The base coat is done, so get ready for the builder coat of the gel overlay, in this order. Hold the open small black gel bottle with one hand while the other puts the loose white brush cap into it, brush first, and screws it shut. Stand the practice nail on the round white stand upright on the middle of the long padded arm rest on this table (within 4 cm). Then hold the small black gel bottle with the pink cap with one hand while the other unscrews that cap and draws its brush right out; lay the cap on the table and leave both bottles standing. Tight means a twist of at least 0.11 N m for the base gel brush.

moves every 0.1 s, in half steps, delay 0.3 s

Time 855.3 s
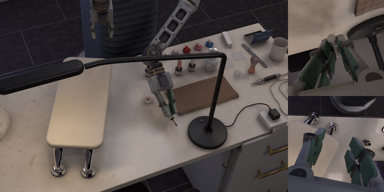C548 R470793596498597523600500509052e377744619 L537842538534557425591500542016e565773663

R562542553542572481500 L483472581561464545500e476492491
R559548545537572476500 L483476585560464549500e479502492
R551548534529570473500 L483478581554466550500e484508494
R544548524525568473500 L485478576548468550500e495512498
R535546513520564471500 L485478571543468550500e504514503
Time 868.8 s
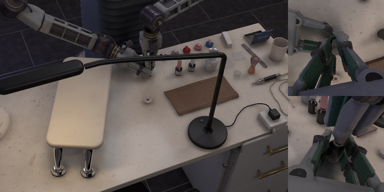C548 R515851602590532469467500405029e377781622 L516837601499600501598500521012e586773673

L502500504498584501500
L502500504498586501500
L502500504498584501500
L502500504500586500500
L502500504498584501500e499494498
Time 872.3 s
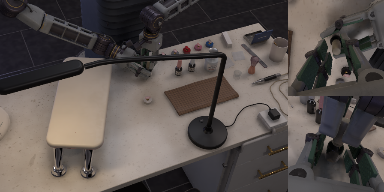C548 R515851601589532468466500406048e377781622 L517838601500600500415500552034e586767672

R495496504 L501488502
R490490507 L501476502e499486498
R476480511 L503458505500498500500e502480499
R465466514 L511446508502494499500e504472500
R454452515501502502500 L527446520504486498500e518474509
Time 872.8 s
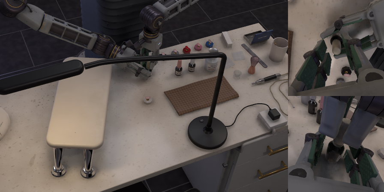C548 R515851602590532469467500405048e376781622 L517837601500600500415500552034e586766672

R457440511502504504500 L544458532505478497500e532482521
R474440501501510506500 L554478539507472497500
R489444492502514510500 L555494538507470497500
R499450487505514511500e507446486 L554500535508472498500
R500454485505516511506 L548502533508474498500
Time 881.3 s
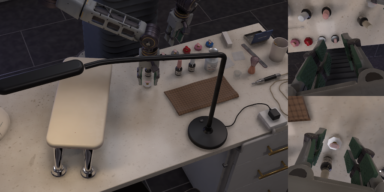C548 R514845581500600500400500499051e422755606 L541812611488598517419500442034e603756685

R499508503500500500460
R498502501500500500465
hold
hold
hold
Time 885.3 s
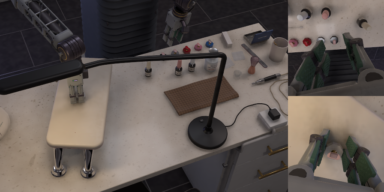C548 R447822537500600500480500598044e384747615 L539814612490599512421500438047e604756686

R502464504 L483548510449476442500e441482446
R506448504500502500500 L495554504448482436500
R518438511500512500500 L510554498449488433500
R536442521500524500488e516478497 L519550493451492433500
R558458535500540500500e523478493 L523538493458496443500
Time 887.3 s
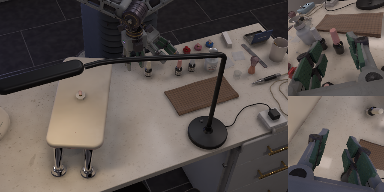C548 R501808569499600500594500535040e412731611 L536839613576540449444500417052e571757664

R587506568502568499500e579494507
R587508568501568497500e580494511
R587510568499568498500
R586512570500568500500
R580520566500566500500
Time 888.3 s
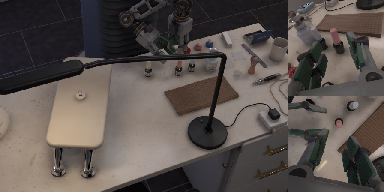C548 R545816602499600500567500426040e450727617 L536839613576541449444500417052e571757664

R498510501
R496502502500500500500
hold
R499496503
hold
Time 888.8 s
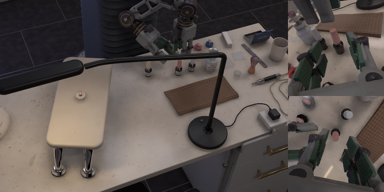C548 R549824605500600500558500419040e455730618 L536839613576541449444500417052e571757663

hold
L504502498
L510510493499500498500
L522522485
L530532479499500498496
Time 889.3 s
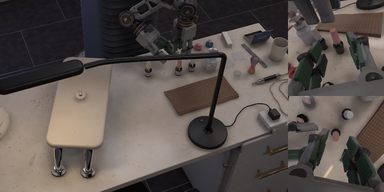C548 R549824605500600500559500419040e455730618 L536839613576541449444500417052e571757664

L535536477
L537536476
L534528478
L529520482
L519510489
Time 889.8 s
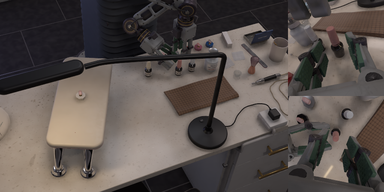C548 R549824605500600500559500419040e455730618 L542846609576539449444500417048e572760664

L511502495
hold
hold
L498498501500500500460
L500498500500500500460
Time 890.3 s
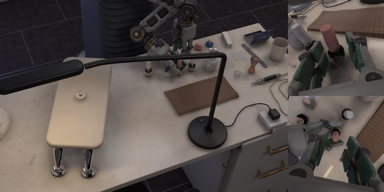C548 R549824605500600500559500419040e455730618 L549851604576539449444500417048e574762665

L499498503500500500460
L499496503500500500464
hold
hold
hold
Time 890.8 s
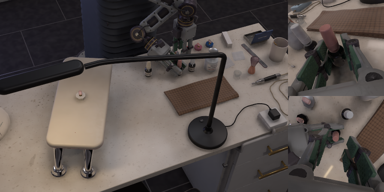C548 R549824605500600500559500419040e455730618 L549851604576539449444500417030e574762665

hold
R498502501
R498510501
R496524500
R493534499
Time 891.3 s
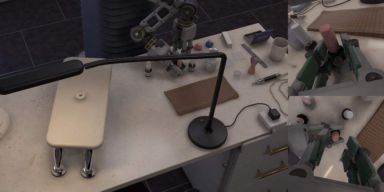C548 R549824605500600500559500419040e455730618 L549851604576540449444500417029e574762665

R493540499
R496538500
R498530501e509518500
R499520503499500498460
R499508503
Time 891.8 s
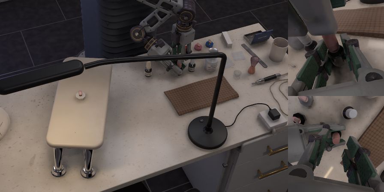C548 R548831604500600500559500419040e456734617 L549851604576540449444500417029e574762665

hold
R498498501
hold
hold
hold
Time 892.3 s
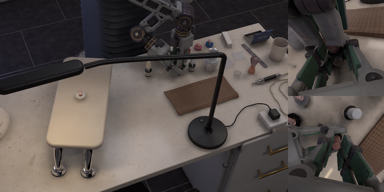C548 R547837604501600500559500419015e457736617 L549851604576540449444500417029e574762665

hold
R499498503500494500500
R499498503500486500500
R498498501500472500500
R498498501500454500500
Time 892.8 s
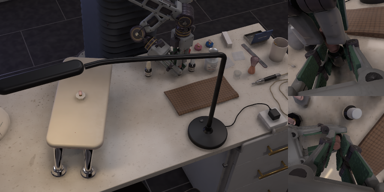C548 R548837604501600500559500419014e457736617 L549851604576540449444500417029e574762665

R496498502500432500500e488544484
R496498502498414501500e477574475
R496498502498408501500e473592475
R496500500500410500500e478592482
R496498500500414500500 L501498502
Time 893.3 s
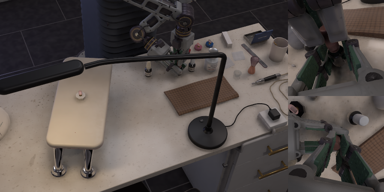C548 R548837604501600500582500443013e455740615 L549851604577540450445500416029e574762665

R497498499500416500500
R498498501497414499500
R498498501497416499500
R496498502498414501500e503508501
R497498499500416500500
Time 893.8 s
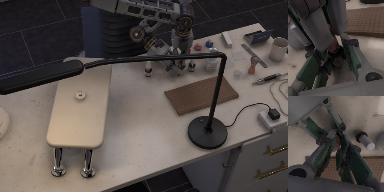C548 R548836604500600501598500518013e450756611 L549851604576539449444500417029e574762665

R497498499499416498500e502506499
R498498501499416498500
R496498502499416498500
R496498502499414498500e502504499
R498498501499416498500
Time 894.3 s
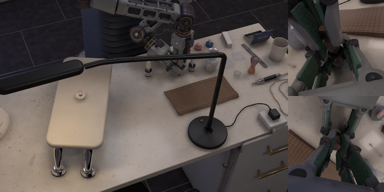C548 R548836604500600501558500581013e449757611 L549851604576539449444501417029e573762665

R498498501499416498500
R498498501499416498500e502502499
R498498501500416500500
R498498501500416500500
R498498501499416498500
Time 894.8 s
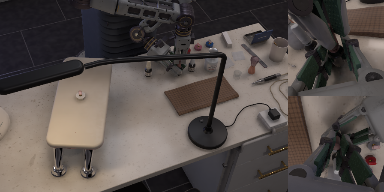C548 R548836604500600500486500599013e449758611 L549851604577539449444501417029e573762665

R496498500499416498500e502504499
R496498500500416500500
R498498501500416500500
R498498501500414500500
R498498501502416499500e503504501
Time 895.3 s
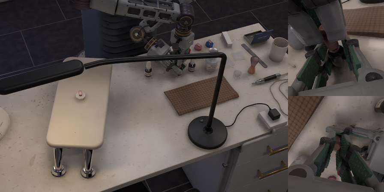C548 R548836604500600500422500562013e449758611 L549851604576539449444501417029e573762665

R496498502502416499500
R496498502500416500500
R496498502500416500500
R498496501500416500500e503500501
R498496501500418500500
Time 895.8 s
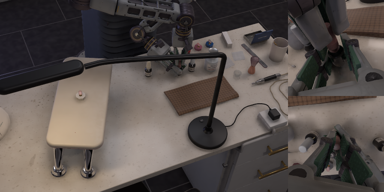C548 R548836604500600500400500492013e449758611 L549851604576540449444501417029e573762665

R498494501500424500500
R496490502500438500500
R496488502500460500500
R498490501501482502500
R498492501501494502500
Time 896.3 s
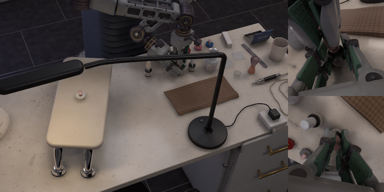C548 R548836604501600499432500427013e449759610 L549851604576540449444501417029e574762665

hold
hold
R498490501
R498482501
R499470503
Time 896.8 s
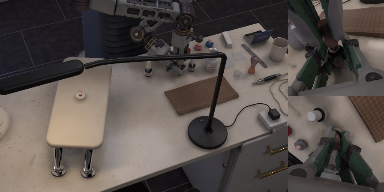C548 R548834604500600500447501415013e448759610 L549851604576539449444500417029e574762665

R499462503e503480501 Le500502500
R498448501e498474501
R496434495499504498500e497472499 L499500503500500500519
R492426479497514493500 L500510504503500501500
R484434457492526488500
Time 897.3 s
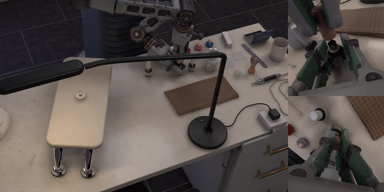C548 R547830604500600500447500415013e448757610 L549851604576539449444500417029e574762665

R471482429485540483500
R464508404476552478500 L498496501
R459528389468556475500e438504489 L496494502
R458534383461554474500e450504492 L494492505
R459538380455550475500e458508495 L486486513
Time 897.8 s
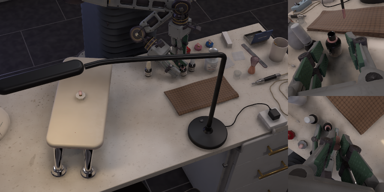C548 R544818595508599493433500426013e440751608 L549851604576539449444500417048e574762665

R461538384451546476500 L476478520
R463538387447540481500 L465464525
R465538393444534484500 L458456528
R469538395440528486500 L462454527
R470538399442526490500 L469462523e489482494
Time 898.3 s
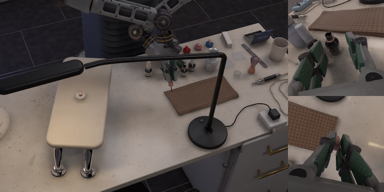C548 R534827565518587454407500464013e427752606 L546849606576540449444500417048e573761664

R474538406444522493500 L480472518
R479544417447518496500 L487480510
R484548441459512497500 L495490504
R490552465472508497500
R496544486
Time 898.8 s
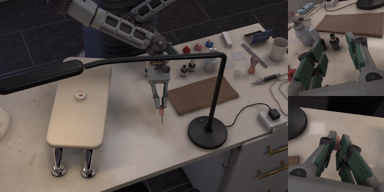C548 R526837537509553416401500490013e433763607 L537839612576540449444500417048e571757663

R498536501496500500500
R500524504498500501500e519518509
R500516504
R501504502
hold
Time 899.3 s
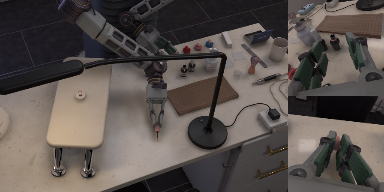C548 R524849527504535406400501496013e441775610 L537839612576540449444500417048e571757663

L499498503
hold
hold
hold
hold
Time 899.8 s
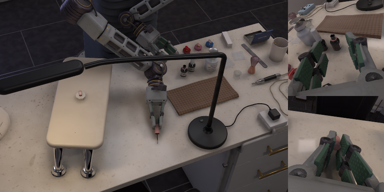C548 R524851528504534406400500496012e442776611 L537839612576539449444500417048e571757663

hold
hold
hold
hold
hold
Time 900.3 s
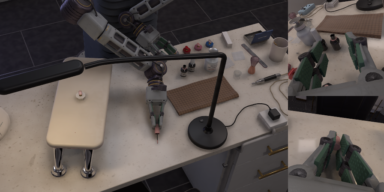C548 R524851528504534406400500496012e442776611 L537839613576539449444500417048e570757663

hold
hold
hold
hold
hold
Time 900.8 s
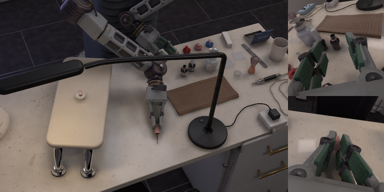C548 R524851528504534406400500496012e442776611 L537839613576539449444500417048e570757663

hold
hold
hold
hold
hold
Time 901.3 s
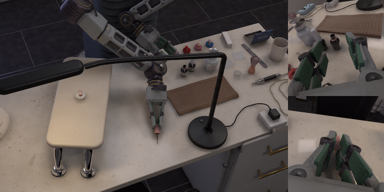C548 R524851528504534406400500496012e442776611 L537839613576539449444500417048e570757663

hold
hold
hold
hold
hold
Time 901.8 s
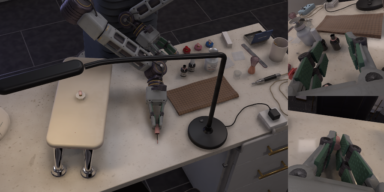C548 R524851528504534406400500496012e442776611 L537839613576539449444500417048e570757663

hold
hold
hold
hold
hold
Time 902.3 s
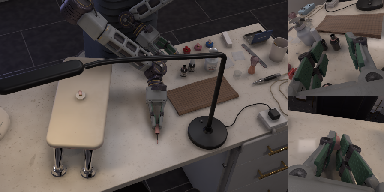C548 R524851528504534406400500496012e442776611 L537839613576539449444500417048e570757663

hold
hold
hold
hold
hold
